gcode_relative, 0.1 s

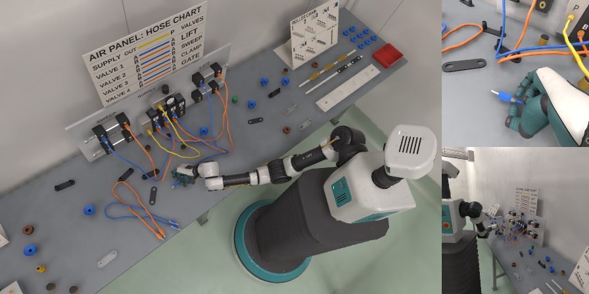R 636 -246 856, 32 30 -90, 68 -73 0, 7, tips 18 31 106, 18 63 107, 6 43 74, -10 40 66, -21 39 60. Base. Camera 652 239 2301, -16 -41 -90, -99 13 11

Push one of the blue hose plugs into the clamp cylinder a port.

G91 G1 X0.0 Y0.0 Z0.0 A0.0 B0.0 C0.0 S7.6
